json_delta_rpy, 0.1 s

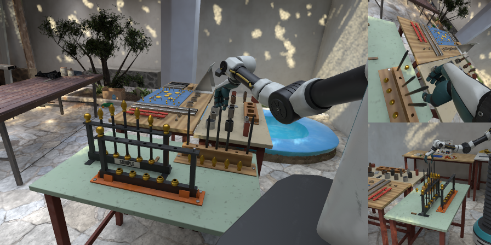R 604 -552 294, 0 0 -100, 93 -36 0, 32, tips 15 23 125, 21 70 125, 4 71 125, -12 71 122, -27 73 109. Base. Camera 58 233 585, 66 -66 -38, -70 -72 4

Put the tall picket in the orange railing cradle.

{"arm": {"position": {"x": -0.3, "y": -0.7, "z": -6.1}, "grip": 0.28, "thumb": {"thumb_x": -0.1, "thumb_y": 6.3, "thumb_z": -0.1}, "index": {"index_x": 0.0, "index_y": -5.2, "index_z": 0.0}, "middle": {"middle_x": 0.0, "middle_y": -4.1, "middle_z": 0.9}, "ring": {"ring_x": 0.0, "ring_y": -5.0, "ring_z": 0.0}, "little": {"little_x": -0.1, "little_y": -4.9, "little_z": 0.0}}}
